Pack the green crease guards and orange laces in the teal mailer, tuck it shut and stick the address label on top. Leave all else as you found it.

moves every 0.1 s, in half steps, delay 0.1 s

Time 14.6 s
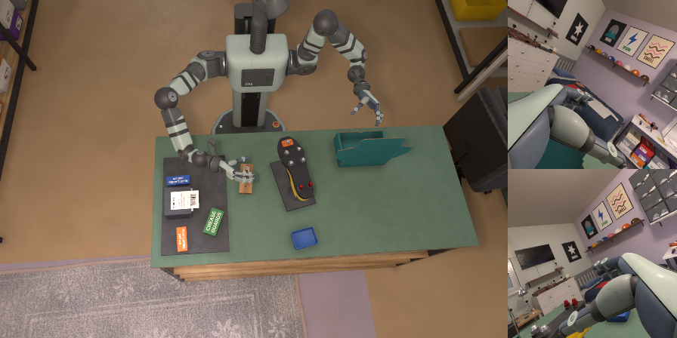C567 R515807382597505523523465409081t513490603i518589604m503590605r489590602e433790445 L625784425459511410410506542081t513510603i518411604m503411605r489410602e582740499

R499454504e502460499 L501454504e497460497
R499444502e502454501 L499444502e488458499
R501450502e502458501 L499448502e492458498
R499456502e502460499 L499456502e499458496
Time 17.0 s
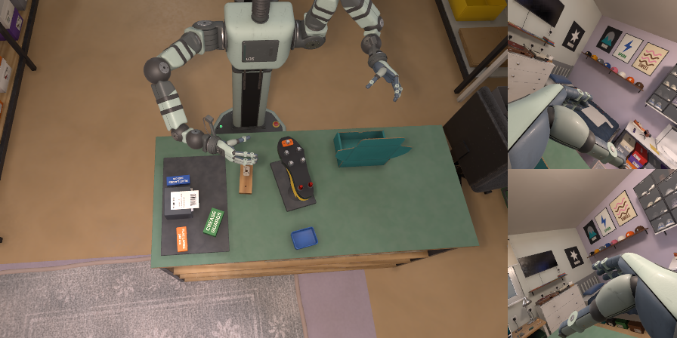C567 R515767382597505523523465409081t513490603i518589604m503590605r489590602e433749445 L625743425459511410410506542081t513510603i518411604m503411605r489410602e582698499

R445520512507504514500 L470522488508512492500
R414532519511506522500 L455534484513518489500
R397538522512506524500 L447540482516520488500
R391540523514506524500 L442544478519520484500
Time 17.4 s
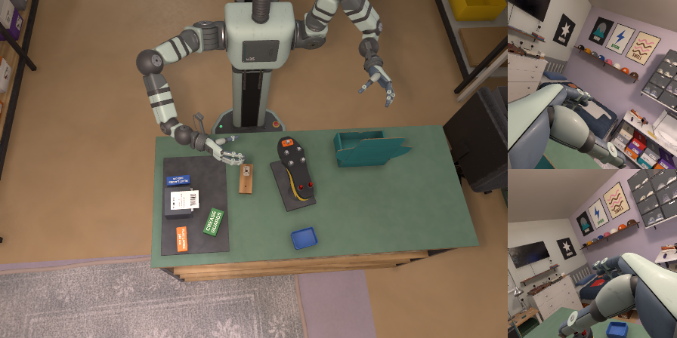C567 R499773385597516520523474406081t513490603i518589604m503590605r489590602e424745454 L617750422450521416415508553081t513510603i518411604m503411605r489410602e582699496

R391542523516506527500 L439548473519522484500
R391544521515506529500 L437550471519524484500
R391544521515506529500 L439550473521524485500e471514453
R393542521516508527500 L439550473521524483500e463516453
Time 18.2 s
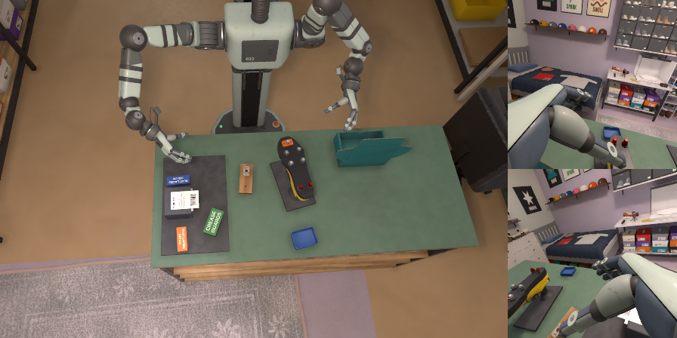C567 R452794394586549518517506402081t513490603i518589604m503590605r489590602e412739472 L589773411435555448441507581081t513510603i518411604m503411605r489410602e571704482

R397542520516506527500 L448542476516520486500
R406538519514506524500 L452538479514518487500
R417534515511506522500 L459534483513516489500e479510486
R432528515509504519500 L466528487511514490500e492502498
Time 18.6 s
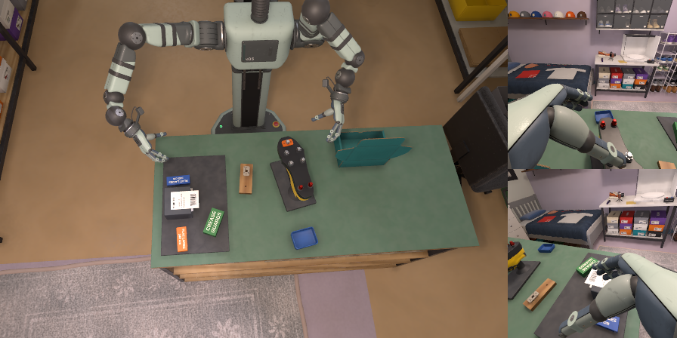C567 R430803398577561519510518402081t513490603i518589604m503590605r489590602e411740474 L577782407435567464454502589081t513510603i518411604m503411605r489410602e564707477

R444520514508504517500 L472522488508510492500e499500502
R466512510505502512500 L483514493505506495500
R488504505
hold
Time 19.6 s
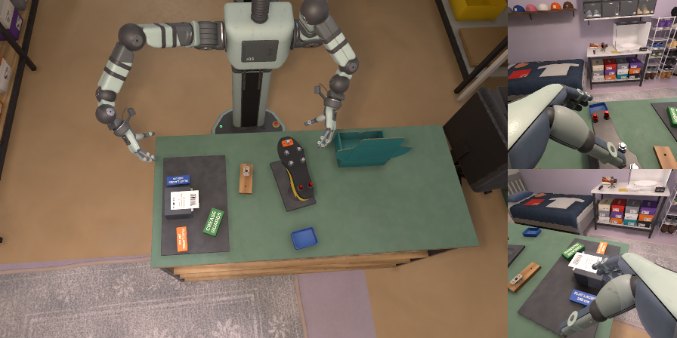C567 R422806400572566521507523403081t513490603i518589604m503590605r489590602e411740473 L573785405436571471459500591081t513510603i518411604m503411605r489410602e564707478

hold
hold
hold
B501495497
R503498505 B502486491
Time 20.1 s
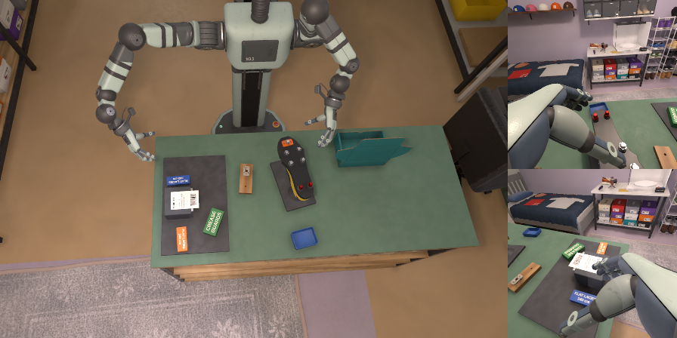C567 R422806400572566521507523403081t513490603i518589604m503590605r489590602e410740473 L573785406436571471459500591081t513510603i518411604m503411605r489410602e563707478

B503476485
B504466479
B506457474
B506450469
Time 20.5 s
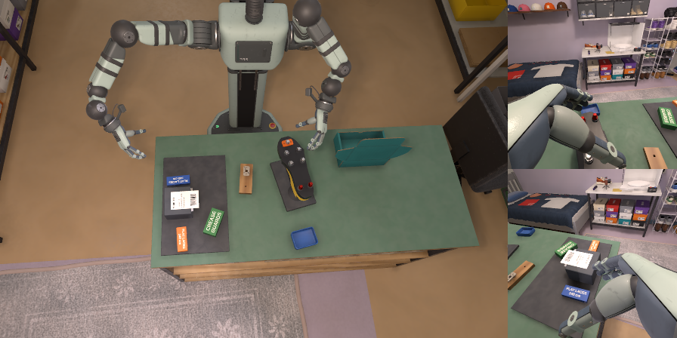C567 R406806403573566517502523403081t513490603i518589604m503590605r489590602e394740477 L557785401434570474463500593081t513510603i518411604m503411605r489410602e547707473

B506446466
B507444465
B507444465
B506446466
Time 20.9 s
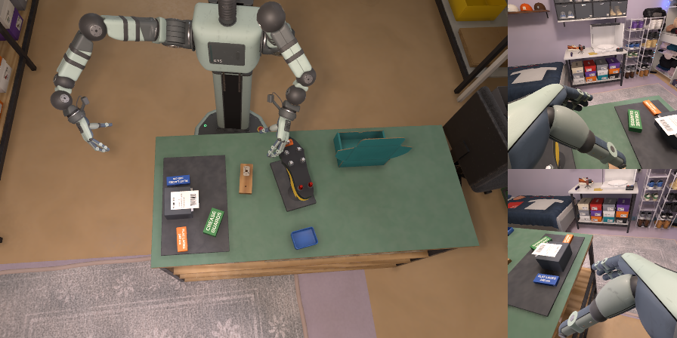C567 R369806411575566510493523403081t513490603i518589604m503590605r489590602e366740487 L520785394432571481473500596081t513510603i518411604m503411605r489410602e517707466

B506449468
B506455472
B505463477
B503473483
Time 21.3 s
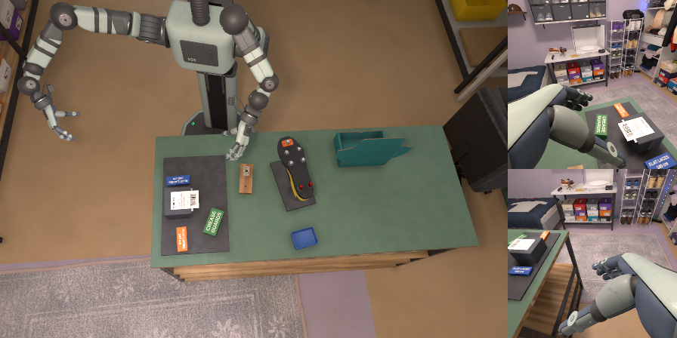C567 R338806422575566503484523404081t513490603i518589604m503590605r489590602e344739496 L486785391431571487482500598081t513510603i518411604m503411605r489410602e493707463

B502483489
B501493495
hold
hold
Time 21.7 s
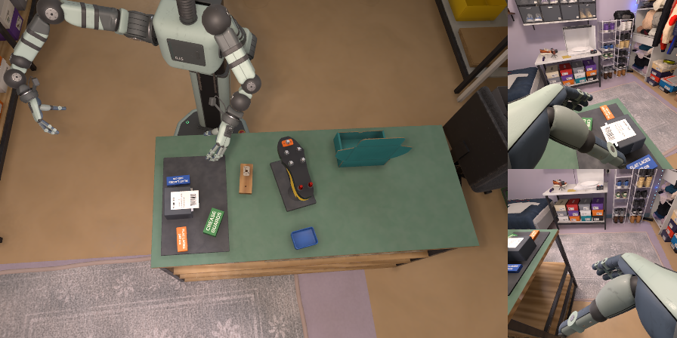C567 R330806426575566501481523405081t513490603i518589604m503590605r489590602e339739499 L477785391430571489484500599081t513510603i518411604m503411605r489410602e488707462

hold
hold
hold
hold
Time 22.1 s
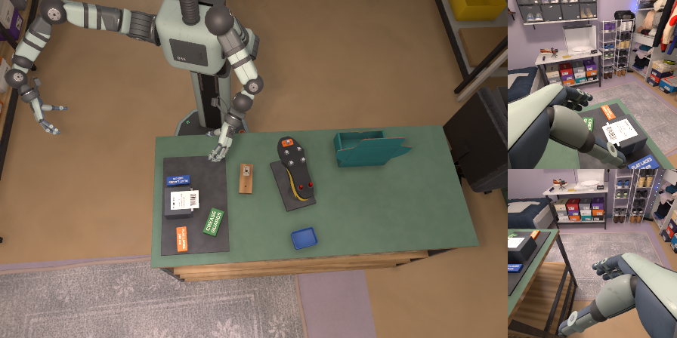C567 R330806426575566501481523405081t513490603i518589604m503590605r489590602e339740499 L477785390430571489484500599081t513510603i518411604m503411605r489410602e487707463

hold
hold
hold
L506528485501486498500t500499501i500502501m500502500r500502500e492508490
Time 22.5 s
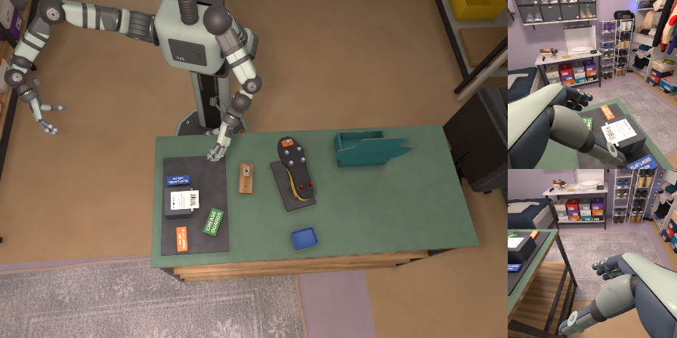C567 R330806426575566501481523405081t513490603i518589604m503590605r489590602e339740499 L477785391430571489484500599081t513510603i518411604m503411605r489410602e487707463

L505556466503470497500t500496501i500505501m500505500r500505500e485516479
L506578454505458497500r500505500e475526471
L510588447503452495500t500494501i500502500m500501500r500504500e469536463
L511594443503450495500t500486502i500505501m500502500e469544452
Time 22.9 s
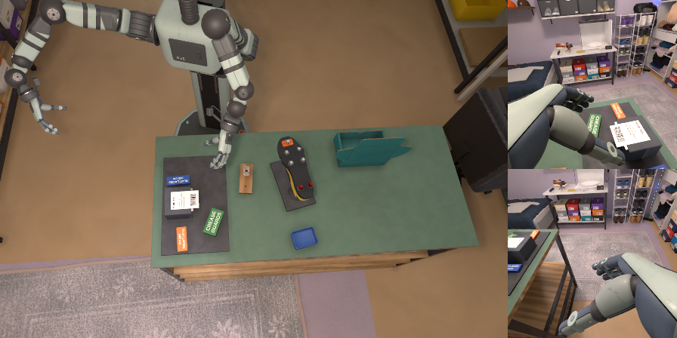C567 R330806426575566501481523405081t513490603i518589604m503590605r489590602e339740499 L478798383436573476462498593079t513507604i518416605m503415605r490415602e483712457

L509594442503448495500t500497501i500501500m500501500e478552442
L510594440503446495500t500502500m500502500e491562431
L510594440503446497500t500506499e504576422
L509594442503448497500i500499500e509592418
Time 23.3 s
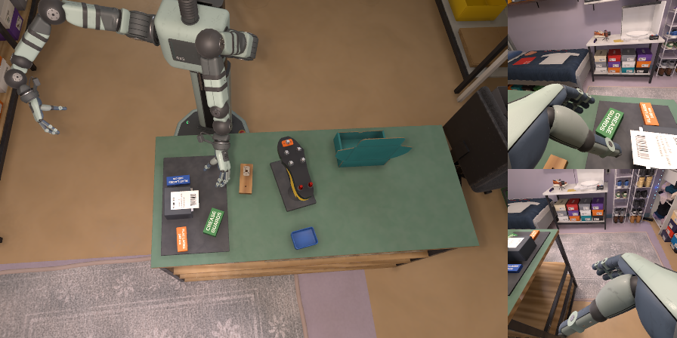C567 R330806426575566501481523405081t513490603i518589604m503590605r489590602e339739499 L480819369452577457431498572074t513503605i518417605m503416605r490416602e482724443

L511592443503450495500e499604427
L509582449503454495500e488606443
L507572456503460495500e489604456
L507558467503466497500e492592469
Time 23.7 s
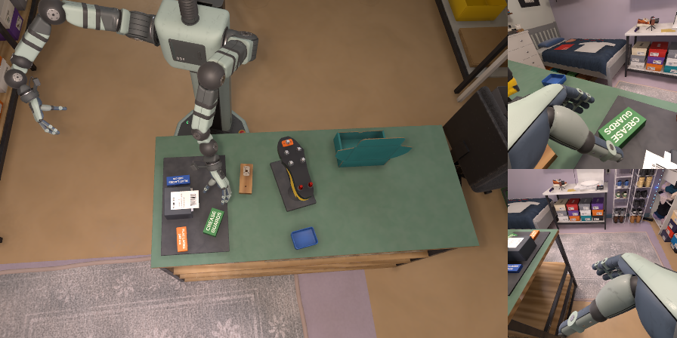C567 R330806425575566501481523405081t513490603i518589604m503590605r489590602e339739499 L482838357472580446411499545076t513505605i518417606m503416605r490416602e481746430

L509546475502474499500e487580480
L506526487501486498500
L503508497
hold
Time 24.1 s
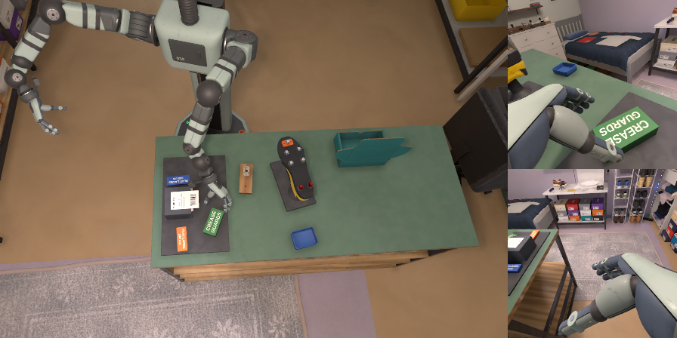C567 R330806426575566501481523405081t513490603i518589604m503590605r489590602e339739499 L483847352483581444405500530076t513505605i518417606m503416605r490416602e479756428

L503496503499500502500
hold
hold
L502500501
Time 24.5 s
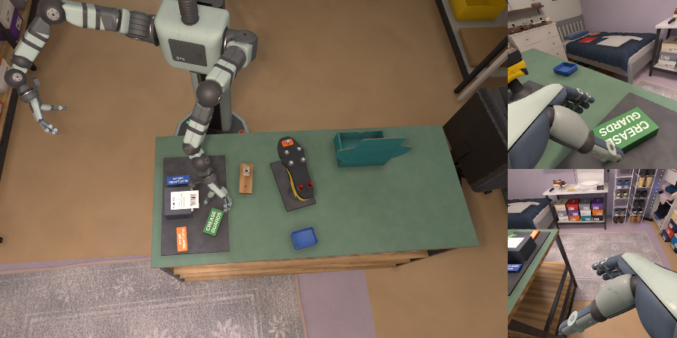C567 R330806426575566501481523405081t513490603i518589604m503590605r489590602e339739499 L483846352482581444405500530076t513505605i518417606m503416605r490416602e479756428

hold
L502510499
L503528490
L503546482
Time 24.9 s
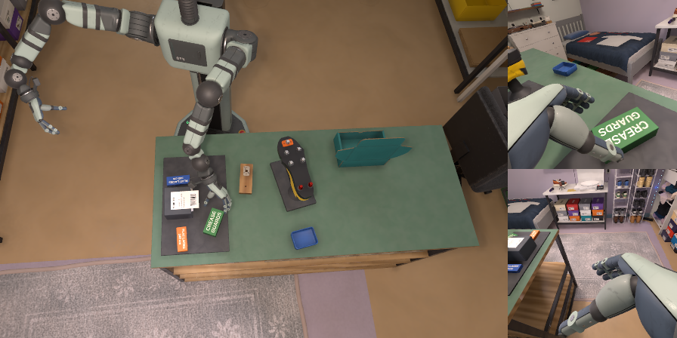C567 R330806426575566501481523405081t513490603i518589604m503590605r489590602e339739499 L483848351482581444405500530076t513505605i518417606m503416605r490416602e479759427

L500554477
L499552479
L498546483
L499536487
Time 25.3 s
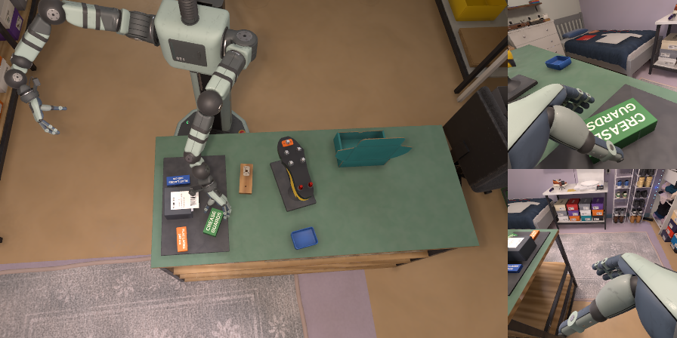C567 R330806425575566501481523405081t513490603i518589604m503590605r489590602e339739499 L483859347482581444405500530076t513505605i518417606m503416605r490416602e479773426

L499526489
L500516494
hold
L501504502
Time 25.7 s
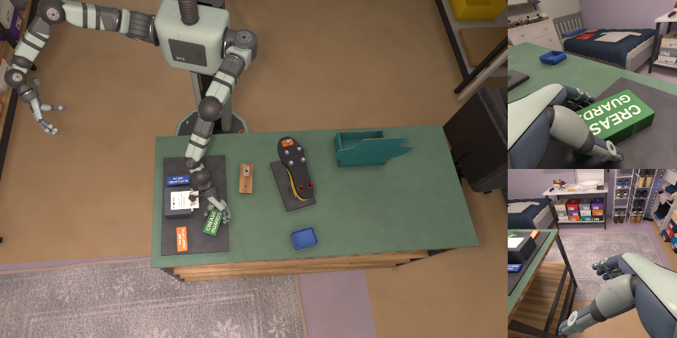C567 R330806426575566501481523405081t513490603i518589604m503590605r489590602e339739499 L482864344483581444405500530076t513505605i518417606m503416605r490416602e478779427

hold
hold
Lt500497500i500503500m500503500r499504500
Lt500494500i500506500m500507500r499508500
Lt500491500i500509500m500510500r499511500
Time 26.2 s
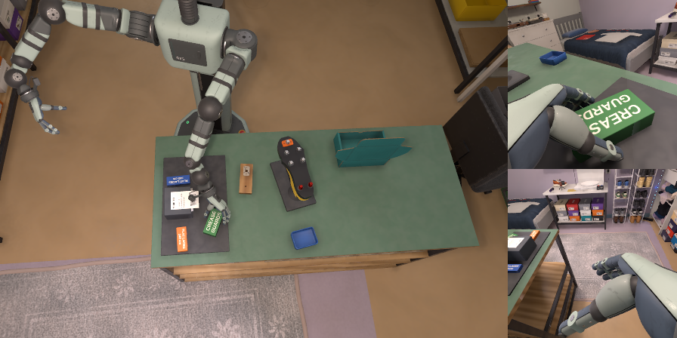C567 R330806426575566501481523405081t513490603i518589604m503590605r489590602e339739499 L482864344483581444405501530070t513502605i518420606m503419605r490416601e478780427

Lt500489500i500510500m500511500r499514501
Lt500490500i500511500m500511500r499514501
L499502504t500490500i500510500m500511500r499514501
Lt500500499i500499500m500500499r499510500
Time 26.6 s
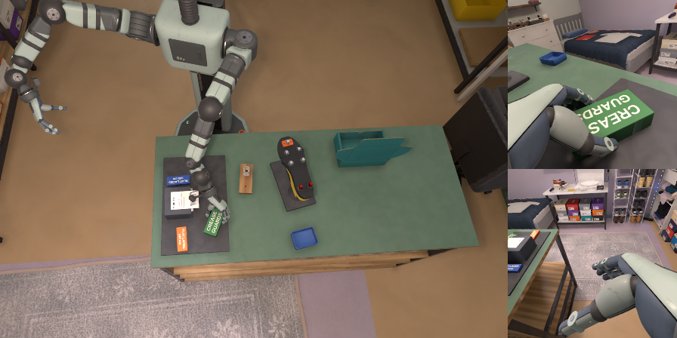C567 R330806426575566501481523405081t513490603i518589604m503590605r489590602e339739499 L483864344483581443405501530051t513494605i518430606m503430606r490426602e478780427

Lt500495500i500500499m500499500r499506500
Lt500489499i500502499m500500499r499504500
Lt500488500i500505500m500503500r499503500
Lt501487499i500508500m500506499
Lm500507499r499506500
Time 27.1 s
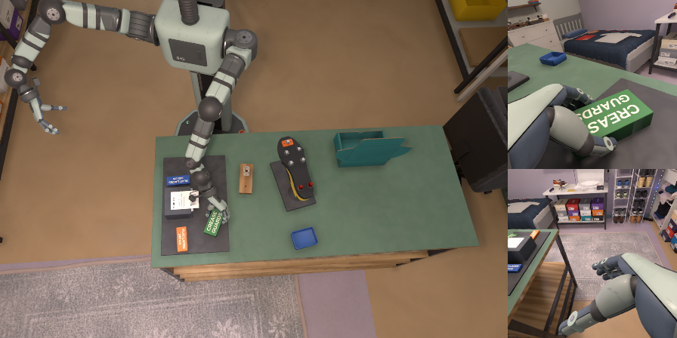C567 R330806426575566501481523405081t513490603i518589604m503590605r489590602e339740499 L483864344483581443405501530051t513492604i518429605m503428605r490427602e478780427

Lr499507500
hold
hold
R478508519505522503500t500503501i500497501m500497500r500497500 L498476506
R452520539508544508500t500507501i500493501m500493500r500493500 L497448510501502502500
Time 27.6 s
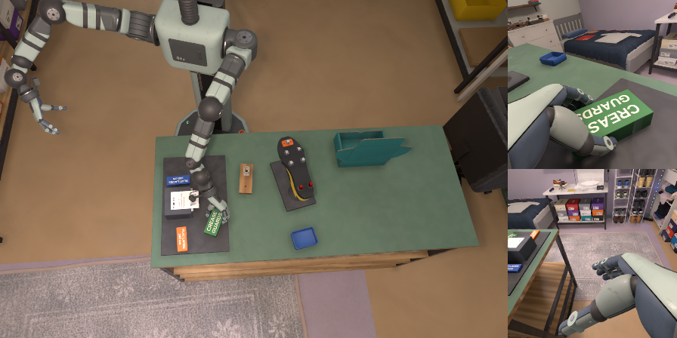C567 R328807427575566498475525406081t513490603i518589604m503589605r489589602e339738500 L482863344482581444405500530050t513492604i518430605m503430605r490430602e478777427

R441522551510554511500t500510501i500490501m500490500r500490500 L500422516499506502500t500488499r500499500
R441522552511554511500t500506500i500490500m500489500r500489500 L497416528499514502500
R441524551511554511500t500504500i500496500m500495500r500495500e518470503 L494414540498526501500
R444526547511554511500t500504500i500497500m500496500r500496500e522474481 L491420551498534499500
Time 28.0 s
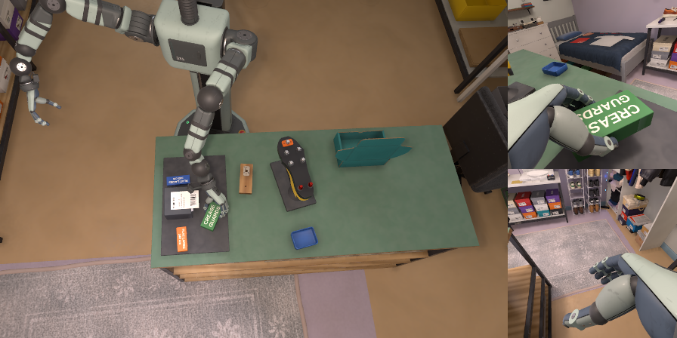C567 R315813437564573475439528426066t513499604i518577605m503578605r490578602e343730505 L480846349476580446409500541050t513493604i518430605m503430605r489429602e481755427

R443524545511554511500t500510501i500496500m500498500e522478471 L487426557500536500500t499488499i500506500m500504500r500502500
R443524545511556511500t500501500i500499500m500499500r500499500e518484478 L487428559501538502500
R443524545510556509500t500504500i500498500m500498500e512488485 L484428562499538502500e520408542
R445522545510554509500t500498500i500501500m500499500 L484432566499540502500
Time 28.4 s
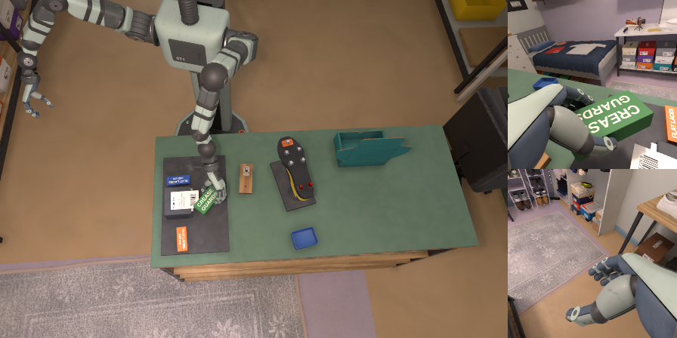C567 R301818445544580459413527459059t513504605i518575606m503576605r490576602e347726501 L476830362461579454423499564050t513493604i518430606m503430605r489429602e485733435

R444524547511554511500t500499500 L483438570499542502500
R445524545511554511500 L481448572499542502500
R446524541511554511500 L482460568500542500500
R444524541511554511500 L483470564500544500500
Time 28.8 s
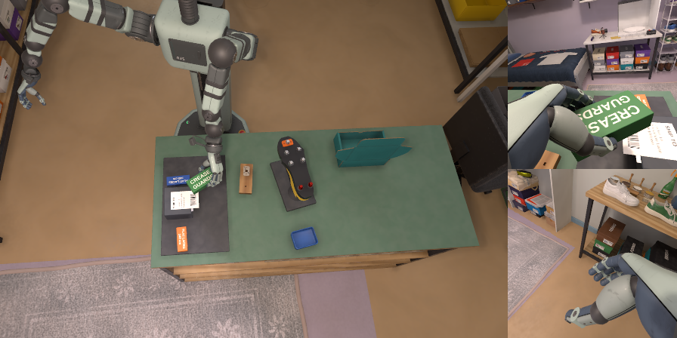C567 R288824455520586453403522499060t513503605i518575605m503575605r490576602e348726496 L472818377448579468446499584050t513493604i518430606m503430605r489429602e494718444

R444524541511556511500 L484478560499544502500
R444524541511556511500 L484482560499544502500
R444524541511554511500 L482486561499544502500
R444524541510554509500 L481490563499544502500
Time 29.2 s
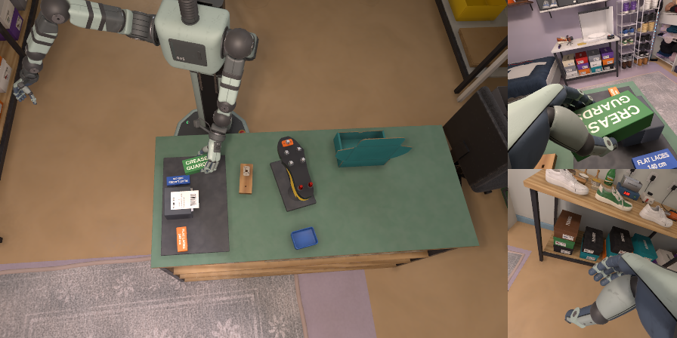C567 R275830464495590458409513539060t513503605i518575605m503575605r490576602e347731489 L467814390439578485476499597050t513493604i518430606m503430605r489429602e507714447

R444524541510556509500 L482494561499542502500
R444524541511554511500 L481496557498540501500
R449524536510550511500 L485498550498534501500
R459518530508542508500 L489500541499528502500
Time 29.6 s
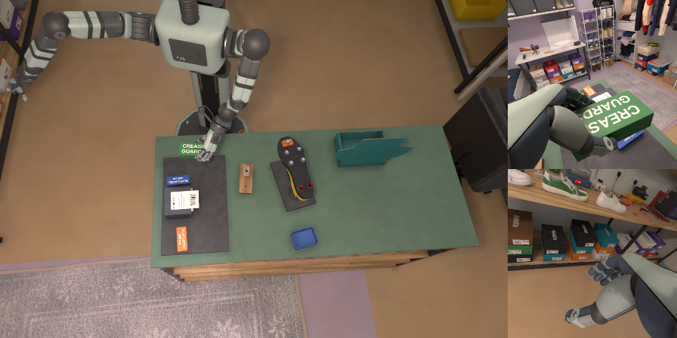C567 R262835473474592471430503572060t513503605i518575605m503575605r490576602e344744481 L463813403436577502504500600050t513493604i518430606m503430605r489429602e519715447

R476510519505524505500 L493500525500516500500
R494502509501508502500
hold
hold
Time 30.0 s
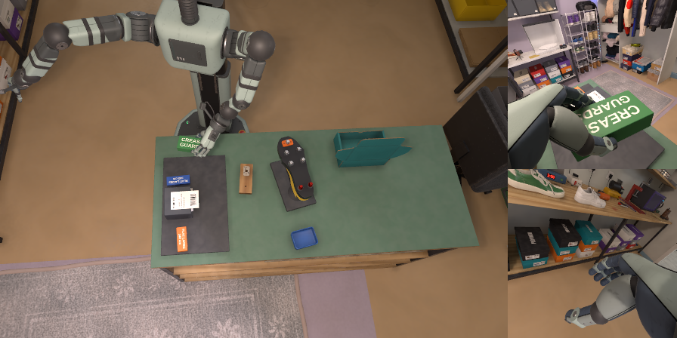C567 R258837475469592476439500579060t513503605i518575605m503575605r490576602e343749479 L462813406436577507511500599050t513493604i518430606m503430605r489429602e521715447

R504496501
hold
L502502501
R500498500 L502502501
hold
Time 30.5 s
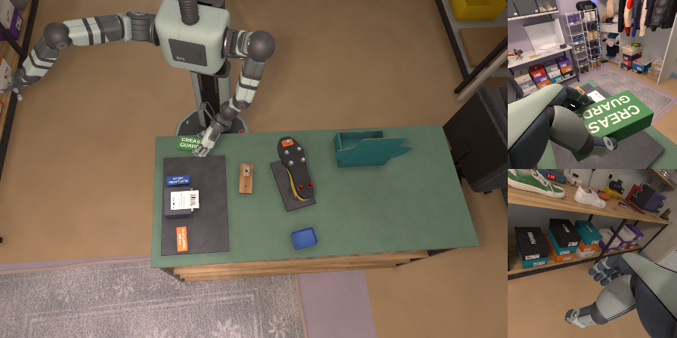C567 R258837475469592476439500579060t513503605i518575605m503575605r490576602e343749479 L462813406436577507511500599050t513493604i518430606m503430605r489429602e521716446

hold
hold
R504496501 B499501503
B495505514
B489510529
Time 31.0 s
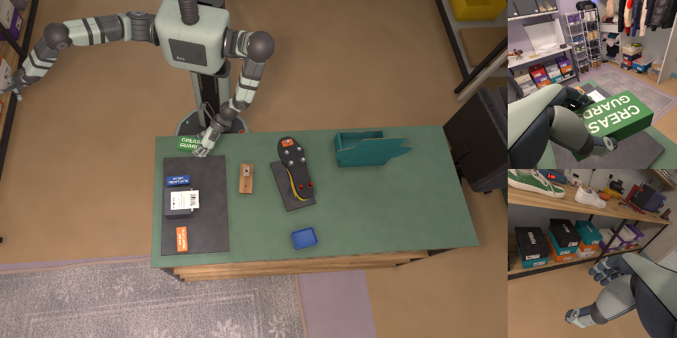C567 R259837474470592476438500579060t513503605i518575605m503575605r490576602e344749478 L463814406436577506510500600050t513493604i518430606m503430605r489429602e523716448

B483515544
B478519555
B475522564
B473524571
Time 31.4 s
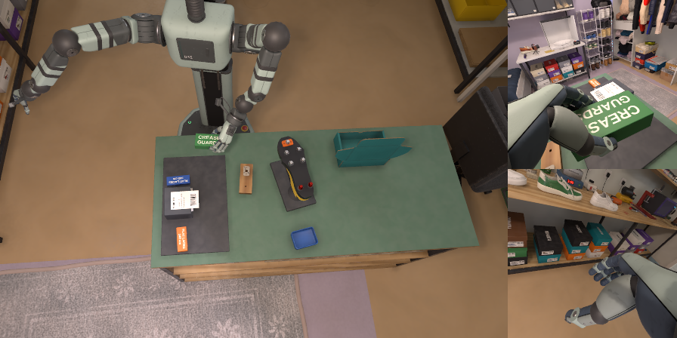C567 R276837453473592472428500569060t513503605i518575605m503575605r490576602e362748468 L487814414436577497496500600050t513493604i518430606m503430605r489429602e543716466

B472524574
B472523572
B474522567
B477520560
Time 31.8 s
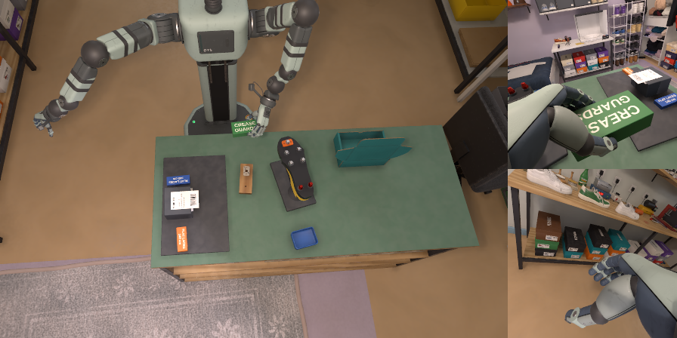C567 R307837425480592467415500552060t513503605i518575605m503575605r490576602e387749458 L522814432438577484475500597050t513493604i518430606m503430605r489429602e564716495

B481517549
B486512536
B492507521
B499503510
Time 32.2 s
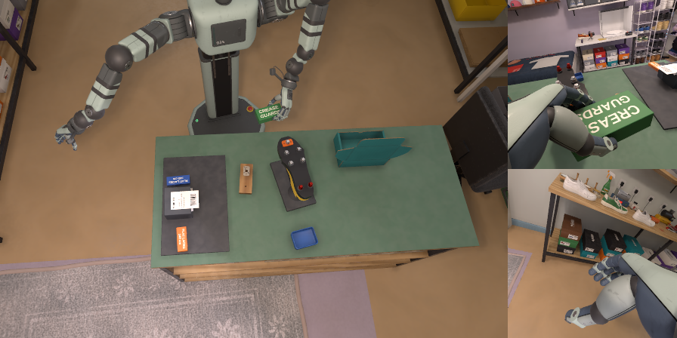C567 R329836412484592464408500540060t513503605i518575605m503575605r490576602e401749456 L541813448440576475462500593050t513493604i518430606m503430605r489429602e573716512

B505501511
B512503524
B518505539
B524508552
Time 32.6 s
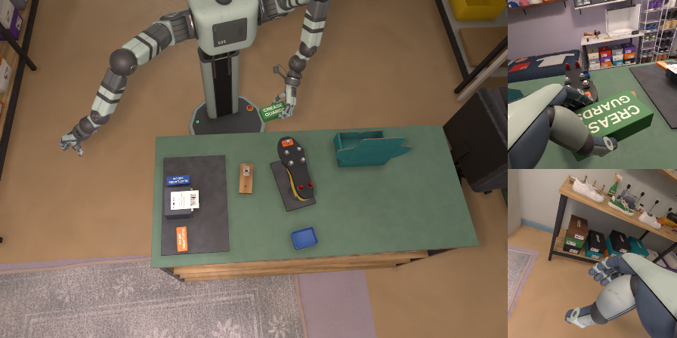C567 R337838401487592464406501535060t513503605i518575605m503575605r490576602e410749447 L546813448442577472457500590050t513493604i518430606m503430605r489429602e578716514

Li499506499m501505499 B528510563
B531512570
B532512573
B532512573
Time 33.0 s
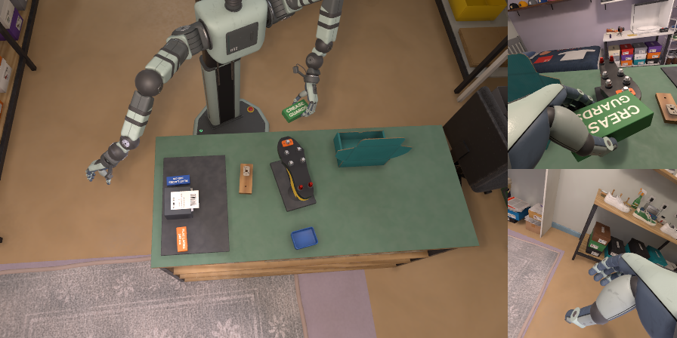C567 R377837366493592462401500517060t513503605i518575605m503575605r490576602e441749424 L574814452448577462441500581050t513493604i517430605m504430605r489430602e592716524

B531511571
B528510565
B524508556
B519506544
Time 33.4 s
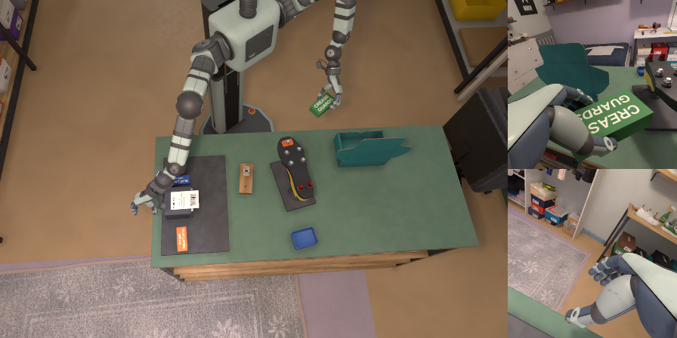C567 R425837338501592461400500497060t513503605i518575605m503575605r490576602e474749408 L600814462457577452426500567050t513493604i517430605m504430605r489430602e603716535

B514504531
B507502516
hold
hold
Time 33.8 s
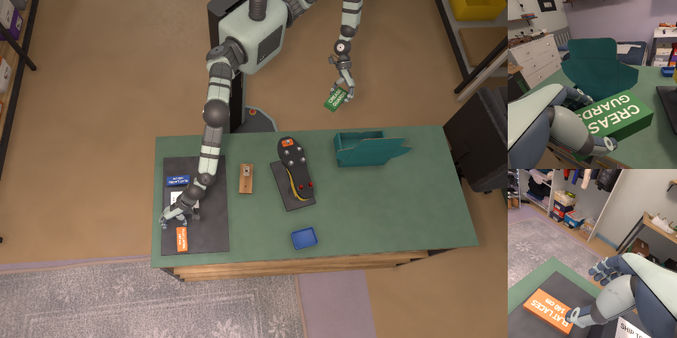C567 R445837330504592461401500489060t513503605i518575605m503575605r490576602e484749404 L610814468461577449421500561050t513493604i517430605m504430605r489430602e605716539

hold
hold
hold
hold
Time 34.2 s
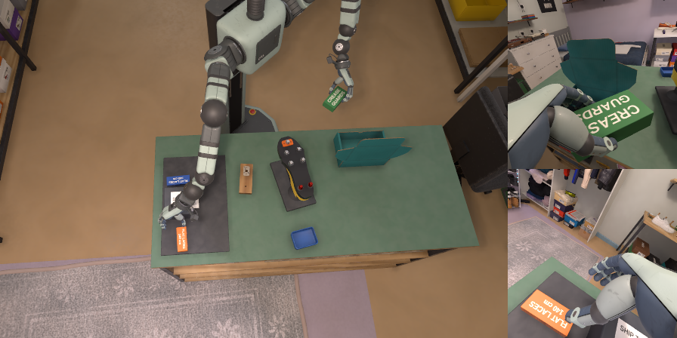C567 R443837330504592461401500489060t513503605i518575605m503575605r490576602e484749404 L609813467461577449421500561050t513493604i517430605m504430605r489430602e605716539

hold
hold
R499502504
R506526502500498500500
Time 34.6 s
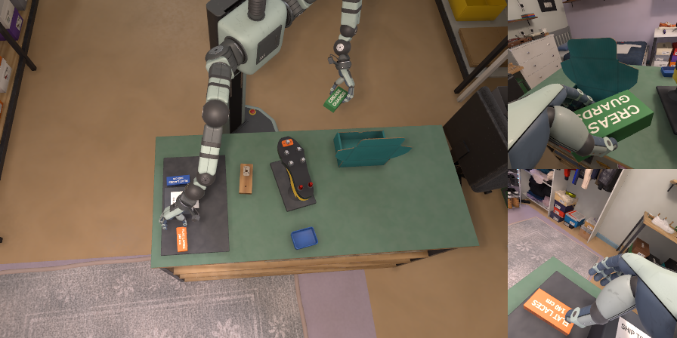C567 R444837330504592461401500489060t513503605i518575605m503575605r490576602e484749404 L609814467461577449421500561050t513493604i517430605m504430605r489430602e605716539

R513550497500496500500
R516558496
R513550497498498499500
R506528502
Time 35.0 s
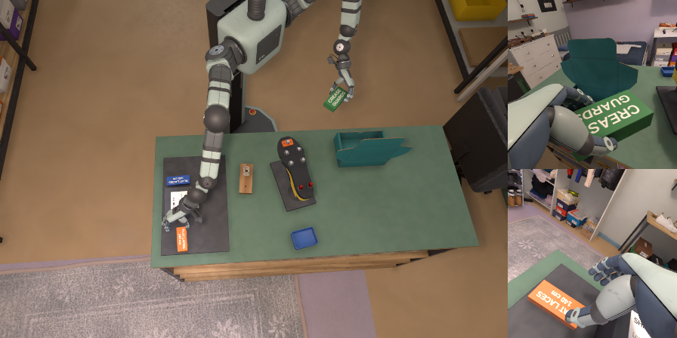C567 R447847329505592462401500487060t513503605i518575605m503575605r490576602e486758402 L609814467461577449421500561050t513493604i517430605m504430605r489430602e605716539

hold
hold
hold
R499522498
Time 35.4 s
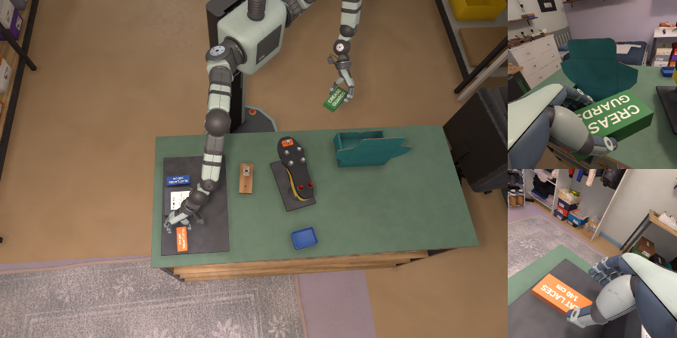C567 R447849329505592461401500487060t513503605i518575605m503575605r490576602e486759402 L609813467461577449421500561050t513493604i517430605m504430605r489430602e605716539

R498546491500498500500
R499554487
R502548486500500500500
R501538490
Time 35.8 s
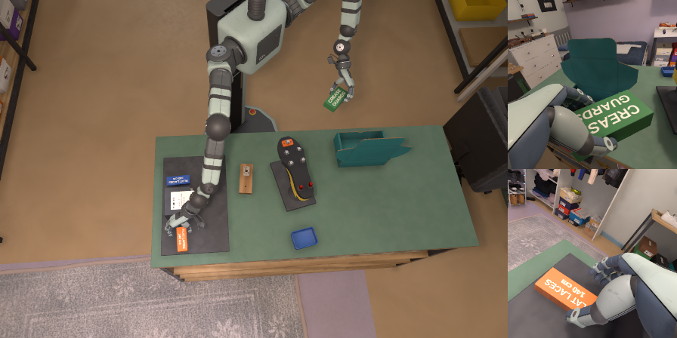C567 R447859326506592461401500486060t513503605i518575605m503575605r490576602e486772401 L609814467461577449421500561050t513493604i517430605m504430605r489430602e605716539

R500526494
R501512498
hold
hold
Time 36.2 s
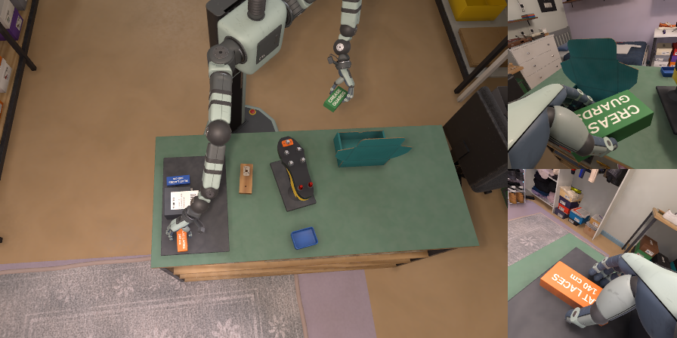C567 R447863325505592461401499486060t513503605i518575605m503575605r490576602e486777401 L609813468461577449421500561050t513493604i517430605m504430605r489430602e605716539

hold
Rt500502500i500497500m500497500r500496500 Lt499487499i501506500
Rt500505500i500494500m500493500r500493500
R502502501t500508500i500491500m500490500r500489500
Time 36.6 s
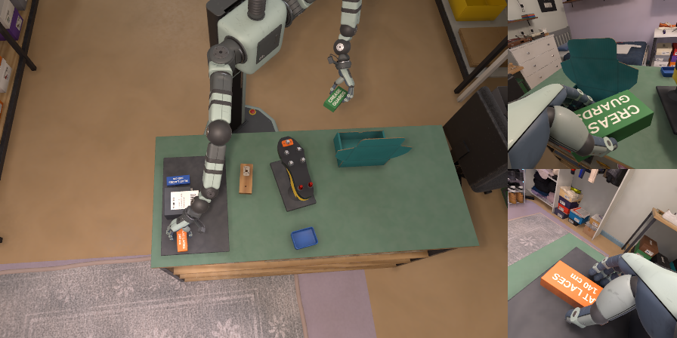C567 R447863325504592461401499487058t513504605i518574605m503574605r490576602e486778401 L609814468461577449421500561050t512493604i518430605m504430605r489430602e605716539

Rt500510500i500489500m500489500r500487501
Rt500510500i500489500m500489500r500487501
Rt500510500m500495500r499488500
Rt500498500i500498500m500500499r499488500
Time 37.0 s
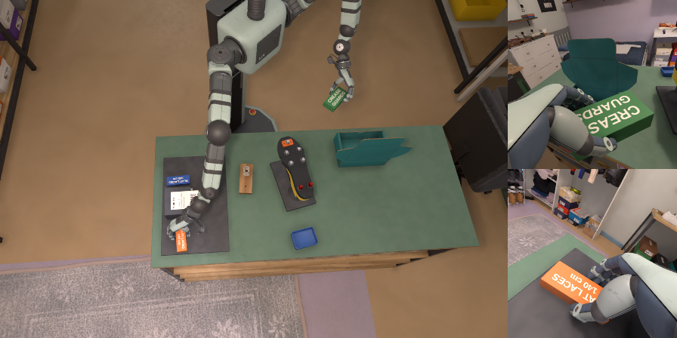C567 R446863324504592461401499486037t513513605i518562606m503562606r490570603e486778401 L609813467461577449421500561050t512493604i518431605m504430605r489429602e605716539

Rt500503499i500498499m500499499r499488500
Rt500507499i500495499m500497499r500490500 Lt501487500m500505499
Rt501513498i500494499m500496500
Rt501511498r500492499
